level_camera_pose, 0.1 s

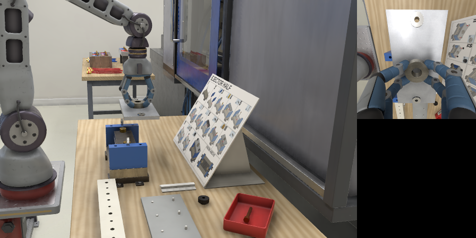R -129 306 1248, 0 100 1, 97 0 24, 29, tips 19 -22 145, 18 23 146, -18 22 146, -18 -21 146. Base. Camera 1353, 1 28 96, 100 -2 0
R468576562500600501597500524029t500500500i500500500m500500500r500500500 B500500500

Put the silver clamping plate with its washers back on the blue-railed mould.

R464577550500600500597500524014t499535479i500449466m500452467r500548467
